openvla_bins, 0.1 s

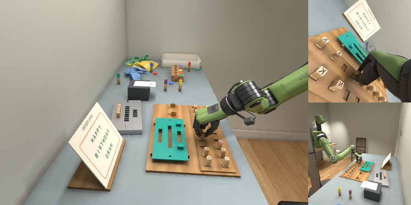R 177 116 801, -5 72 69, -100 -9 3, 1, tips 15 35 124, 16 57 125, 7 44 71, -10 40 63. Base. Camera 482, 3 -91 -42

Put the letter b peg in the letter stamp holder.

128 121 125 129 125 130 1 128 128 128 128 128 128 128 128 127 128 128 127 128 128 128
